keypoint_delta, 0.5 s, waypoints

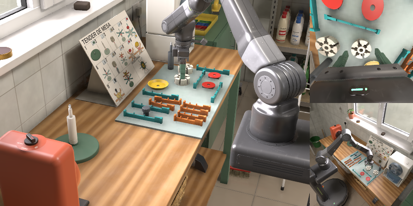R 124 798 1713, 0 100 0, -2 0 -100, 83. Base. Camera 859, 0 49 87, 100 -1 0

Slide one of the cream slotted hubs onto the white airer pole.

R500516500 B500500500
